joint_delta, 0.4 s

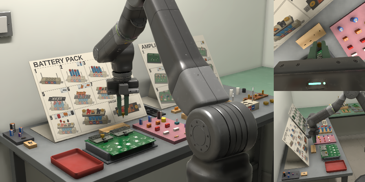R joints 23 52 67 0 61 21, 588 -290 63, 0 0 -100, -68 -73 0, 11. Torso joints 434. Base. Camera -312 769 529, 60 -76 -27, -79 -62 -1

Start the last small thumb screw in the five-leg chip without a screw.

R485463564501473358496 B500500500
